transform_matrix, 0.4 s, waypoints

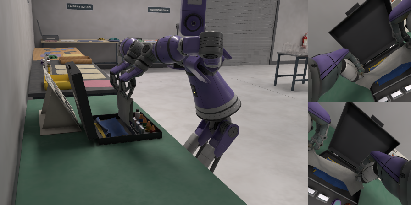R 486 26 206, 0 -1 -100, 100 0 0, 0, tips 15 37 125, 24 50 125, 4 48 125, -10 43 56. L 485 191 207, 0 0 -100, -100 0 0, 0, tips 16 -39 123, 24 -50 125, 5 -49 124, -10 -43 56. Base. Camera 842 1486 556, -34 -90 -27, -94 34 3
right matrix: -0.001 1.000 0.001 0.486 1.000 0.001 -0.006 0.026 -0.006 0.001 -1.000 0.206; gripper: 0.000; thumb: 0.015 0.037 0.125; index: 0.024 0.050 0.125; middle: 0.004 0.048 0.125; ring: -0.010 0.043 0.056
left matrix: -0.002 -1.000 -0.005 0.485 -1.000 0.002 -0.003 0.191 0.003 0.005 -1.000 0.207; gripper: 0.000; thumb: 0.016 -0.039 0.123; index: 0.024 -0.050 0.125; middle: 0.005 -0.049 0.124; ring: -0.010 -0.043 0.056
base: 0.000 0.000 0.000

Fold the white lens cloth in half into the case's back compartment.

right matrix: -0.033 0.999 0.001 0.484 0.999 0.033 -0.006 0.022 -0.006 0.001 -1.000 0.201; thumb: 0.017 0.055 0.119; index: 0.022 0.044 0.122; middle: 0.005 0.040 0.121
left matrix: -0.025 -1.000 -0.005 0.482 -1.000 0.025 -0.003 0.185 0.003 0.004 -1.000 0.202; thumb: 0.017 -0.050 0.119; index: 0.022 -0.044 0.123; middle: 0.005 -0.043 0.121
